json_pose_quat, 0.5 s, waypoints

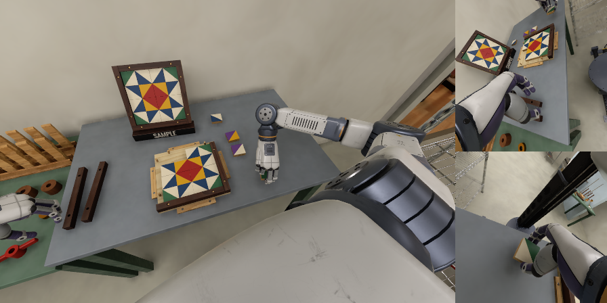R 313 -365 852, 0 0 -100, -84 55 0, 49, tips 15 14 124, 23 79 125, 6 79 125, -9 40 62, -21 40 56. L 479 270 962, 0 1 -100, -26 97 1, 38, tips 15 -20 125, 24 -74 125, 6 -73 125, -10 -40 66, -21 -39 59. Base. Head -35 52. Camera 111 -42 1433, 50 -35 -79, -57 -82 0
{"right": {"position": [0.313, -0.365, 0.852], "rotation": [0.000, -0.476, 0.879, -0.001], "gripper": 0.049, "thumb": [0.015, 0.014, 0.124], "index": [0.023, 0.079, 0.125], "middle": [0.006, 0.079, 0.125], "ring": [-0.009, 0.040, 0.062], "little": [-0.021, 0.040, 0.056]}, "left": {"position": [0.479, 0.270, 0.962], "rotation": [0.000, -0.129, 0.992, 0.003], "gripper": 0.038, "thumb": [0.015, -0.020, 0.125], "index": [0.024, -0.074, 0.125], "middle": [0.006, -0.073, 0.125], "ring": [-0.010, -0.040, 0.066], "little": [-0.021, -0.039, 0.059]}, "base": [0.000, 0.000, 0.000], "head": [-0.603, 0.915]}

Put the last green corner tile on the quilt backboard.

{"right": {"position": [0.392, -0.286, 0.872], "rotation": [-0.001, -0.318, 0.948, 0.000], "gripper": 0.035, "thumb": [0.016, 0.028, 0.122], "index": [0.023, 0.071, 0.125], "middle": [0.006, 0.071, 0.124], "ring": [-0.010, 0.041, 0.057], "little": [-0.021, 0.041, 0.052]}, "left": {"position": [0.480, 0.270, 0.962], "rotation": [-0.002, -0.124, 0.992, 0.004], "little": [-0.021, -0.039, 0.060]}, "base": [0.000, -0.001, -0.001], "head": [-0.601, 0.916]}
